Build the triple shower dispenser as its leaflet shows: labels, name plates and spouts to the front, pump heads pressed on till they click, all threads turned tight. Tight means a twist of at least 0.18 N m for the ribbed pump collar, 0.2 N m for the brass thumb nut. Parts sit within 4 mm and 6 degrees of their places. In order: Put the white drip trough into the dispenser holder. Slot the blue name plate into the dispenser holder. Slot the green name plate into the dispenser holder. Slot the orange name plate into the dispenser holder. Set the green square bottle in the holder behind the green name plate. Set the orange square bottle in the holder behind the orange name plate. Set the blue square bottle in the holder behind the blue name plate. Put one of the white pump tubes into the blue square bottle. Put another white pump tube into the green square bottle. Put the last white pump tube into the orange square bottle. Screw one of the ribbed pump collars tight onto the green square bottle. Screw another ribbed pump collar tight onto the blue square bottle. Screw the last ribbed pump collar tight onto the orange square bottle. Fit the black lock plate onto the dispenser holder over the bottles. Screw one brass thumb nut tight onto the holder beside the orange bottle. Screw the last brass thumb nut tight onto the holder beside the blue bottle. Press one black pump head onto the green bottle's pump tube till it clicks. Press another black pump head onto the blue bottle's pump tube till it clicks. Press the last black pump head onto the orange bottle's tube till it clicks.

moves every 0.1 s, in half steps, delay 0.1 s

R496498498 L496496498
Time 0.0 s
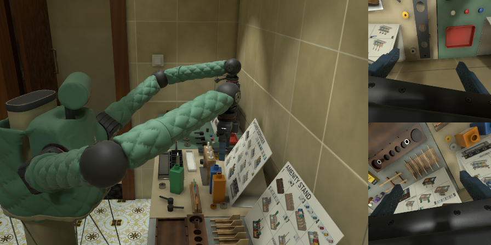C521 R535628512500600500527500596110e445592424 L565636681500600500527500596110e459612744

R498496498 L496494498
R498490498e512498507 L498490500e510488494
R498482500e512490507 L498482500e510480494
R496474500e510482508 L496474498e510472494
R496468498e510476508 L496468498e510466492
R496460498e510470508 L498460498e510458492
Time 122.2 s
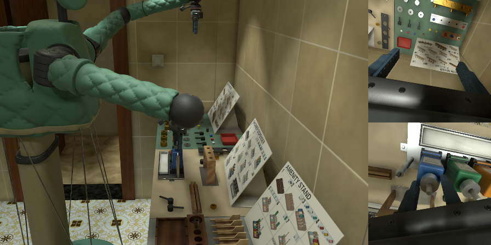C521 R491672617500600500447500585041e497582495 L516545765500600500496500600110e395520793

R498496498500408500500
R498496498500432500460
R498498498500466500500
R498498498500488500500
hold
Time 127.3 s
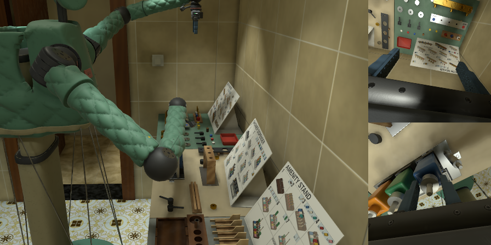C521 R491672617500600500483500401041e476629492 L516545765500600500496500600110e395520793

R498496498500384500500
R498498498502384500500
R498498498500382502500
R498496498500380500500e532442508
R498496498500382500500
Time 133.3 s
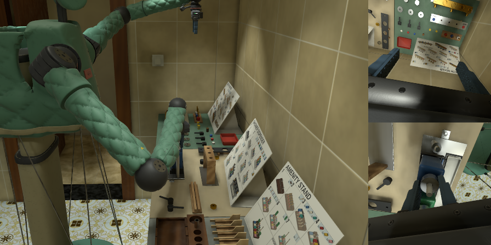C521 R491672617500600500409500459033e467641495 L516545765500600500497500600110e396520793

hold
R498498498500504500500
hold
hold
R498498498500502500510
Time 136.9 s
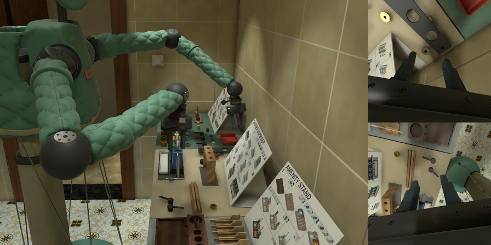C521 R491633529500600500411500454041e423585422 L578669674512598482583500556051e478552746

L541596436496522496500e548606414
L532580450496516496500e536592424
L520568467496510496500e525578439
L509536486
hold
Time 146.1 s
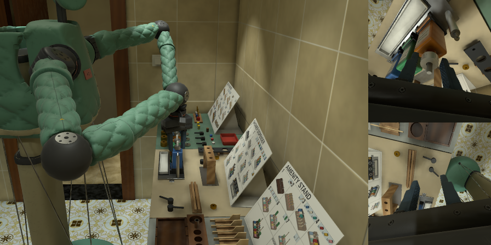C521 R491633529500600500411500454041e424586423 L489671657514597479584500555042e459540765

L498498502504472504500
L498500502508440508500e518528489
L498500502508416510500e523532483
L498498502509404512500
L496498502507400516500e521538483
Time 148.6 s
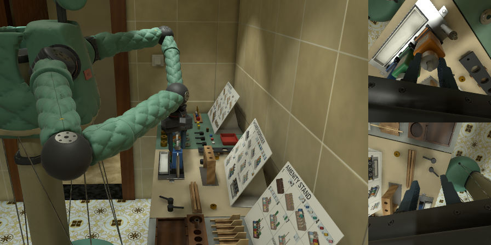C521 R491633529500600500411500454041e424586423 L489671657500600500587500550032e466547760

L498498502500614500500e521468471
L496498502500612500500
L496498502500612502500e522468465
L496498502500614502500
L498498502500614502500e522462465
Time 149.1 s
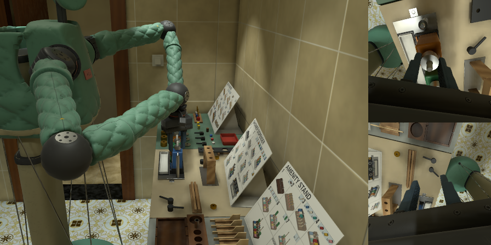C521 R491633529500600500411500454041e424586423 L489671657501600500588500453032e469538754

L496498502500614500500
L496498502500610500500
L496498502500600500500e506504494
L498498502500584500500e491540522
L498498504500552500500e489544525
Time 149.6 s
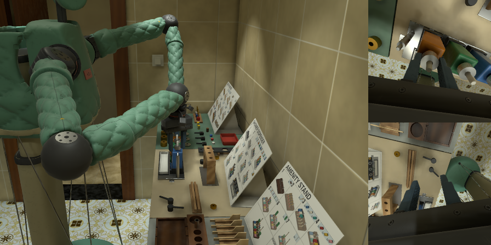C521 R491633529500600500411500454041e424585423 L489671657500600500509500400032e472531749

hold
hold
hold
L498498500502500500510
hold
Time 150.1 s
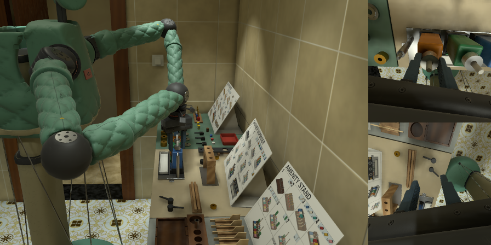C521 R491633529500600500411500454041e424585423 L489671657500600500486500401032e470536753

hold
hold
hold
hold
L496498502500496500500e502512500
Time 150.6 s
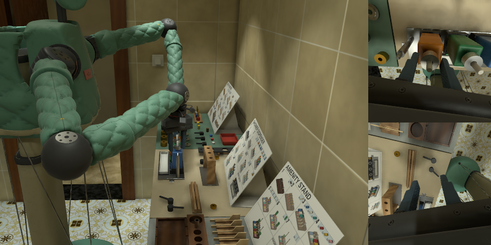C521 R491633529500600500411500454041e424586423 L489671657500600500486500401042e470536753

L496498500500468500500e482558535
L496498502500434500500e466594554
L496500506500408498500
L498500504500394498500
L498498500500390500500
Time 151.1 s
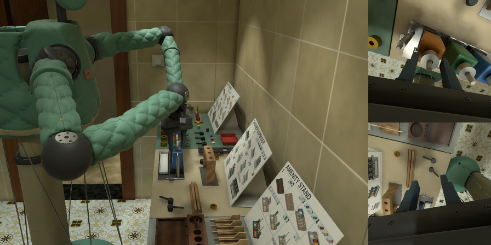C521 R491633529500600500411500454041e424586423 L489671657500600500527500404042e465549761

L498498498500388500500
L498498500500386500500e492536506
L498500500500386498500
L498500502500388498500e494530504
L496498502500388500500
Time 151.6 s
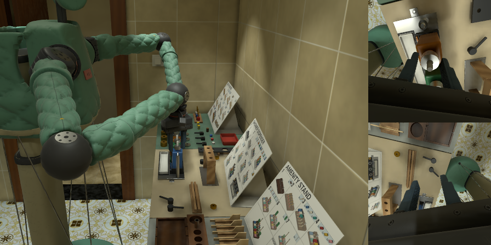C521 R491633529500600500411500454041e424586423 L489671657500600501596500472042e461559765

L496498502500388500500e494528504
L498498502500388500500
L498498500500384500500e490532508
L498498502500386500500e490532506
L498498502500388498500e492526504
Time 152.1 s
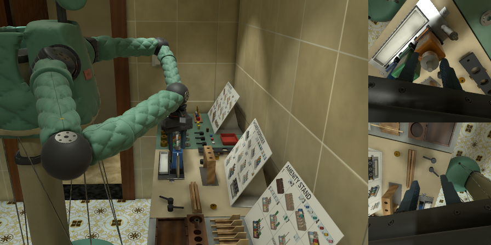C521 R491633529500600500411500454041e424586423 L489671657499600501574500567042e458566768

L498498502500388498500
L498498500500388498500e492528504
L498500502500386500500
L498498502498386500500e492526500
L496498502498386500500
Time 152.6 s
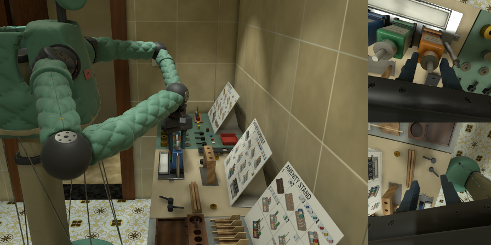C521 R491633529500600500411500454041e424586423 L489671657499600500483499598042e454573770

L498498500500388498500
L498500500500388498500e494528500
L498498500500408500500
L498498502500436500460
L498498502500464500460
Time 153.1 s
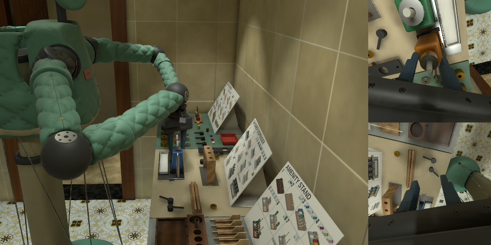C521 R491633529500600500411500454041e424586423 L489671657500600500409500541042e451579772

L498498502500488500466
hold
L498498502500504498500
L498498502500532498500
L498498502500568500500e514482493
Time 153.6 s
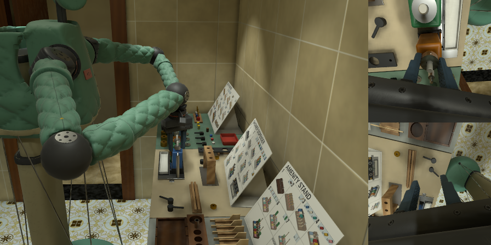C521 R491633529500600500411500454041e424586423 L489671657500600500404500527032e450581772

L498498502500596500500
L498498502500608500500e518474491
L498498502500614500500
L498498500500616500500e520474489
L498498502500616500500
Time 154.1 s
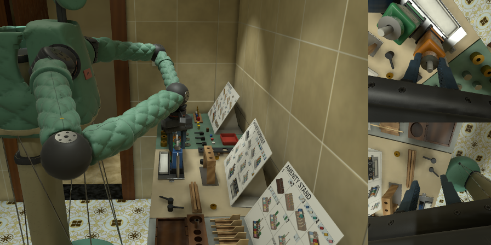C521 R491633529500600500411500454041e424585423 L489671657499600500454500589032e453575771

L498498502498616500500e518470489
L498498502498614500500
L498498502500616500500e519470487
L496498500500616500500
L498498500500618500500e521472483
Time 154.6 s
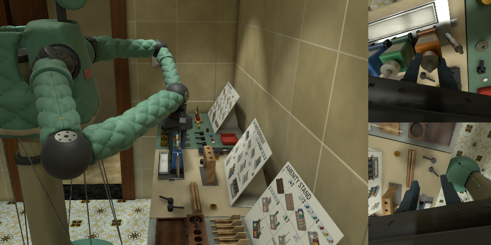C521 R491633529500600500411500454041e424585423 L489671657500600500553500585032e457568769

L496498502500614500500
L496498502500618502500e519474483
L496498502500616502500
Re508508506 L496498500500616502500e521470481
L496498500500618500500
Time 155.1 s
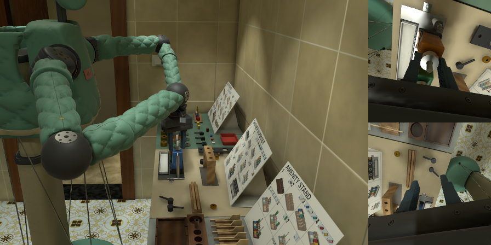C521 R491633529500600500411500454041e424585423 L489672657500600501600500507032e460561766

L496498500500614500500e521468479
L496498502500618502500
L498498502500614502500e521468477
L498498502500614500500
L498498502500618500500
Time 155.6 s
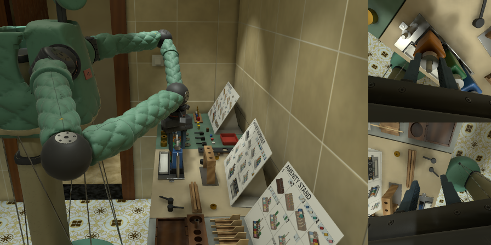C521 R491633529500600500411500454041e424586423 L489672657500600500548500412032e464552762

L496498502500618500500e521470473
L496498502500616500500
L496498502500616500500e523464469
L498498502500614500500
L498498502500602500500e502514498
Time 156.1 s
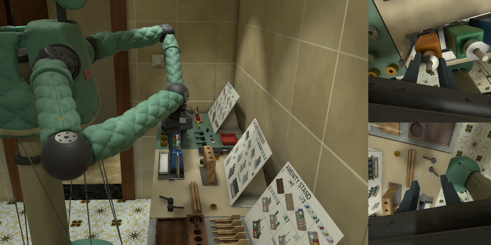C521 R491633529500600500411500454041e424586423 L489672657501600500457500410032e468543758

L498498502500586500500e485550523
L496498504500552500500
hold
hold
hold
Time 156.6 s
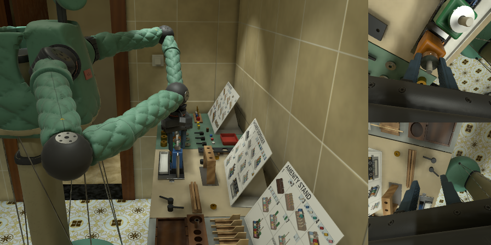C521 R491633529500600500411500454041e424586423 L489672657500600500408500461032e466547760

L498498502500500500510
L498498502500500500509
hold
hold
L498498502500484500500
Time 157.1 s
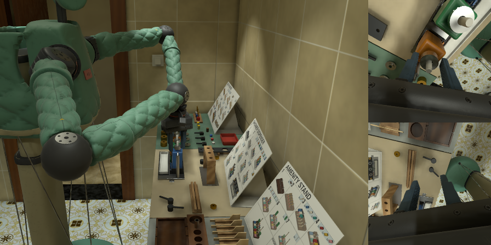C521 R491633529500600500411500454041e424586423 L489672657500600500408500461042e466547759

L498498502500450500500
L498498502500416500500
L496498502500396500500
L498498502500386498500
L496500502500384498500e491534512
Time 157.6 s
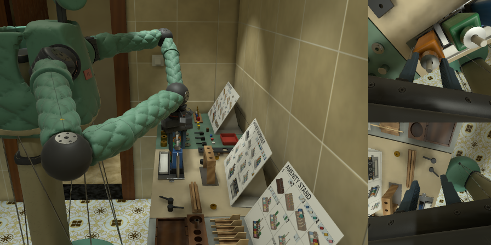C521 R491633529500600500411500454041e424586423 L489672657500600500440500420041e464552762

L498500502500380498500
L498498500500382500500
L498498500500382500500e490536510
L498498502500382500500
L496498502500384500500e492528506
